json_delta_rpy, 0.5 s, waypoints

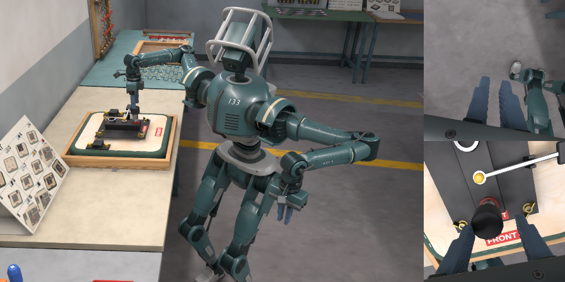R 178 -507 214, 0 0 -100, -74 -67 0, 53. L 295 453 187, -1 -1 -100, 11 -99 1, 14. Base. Camera 1181 964 1030, -63 -60 -50, -71 71 4

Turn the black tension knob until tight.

{"right": {"position": {"x": -12.2, "y": -36.4, "z": -8.0}}, "left": {"position": {"x": 0.3, "y": -0.1, "z": 0.1}, "grip": 0.12}, "base": {"forward": -0.1, "left": -0.1, "turn_left": 0.0}}
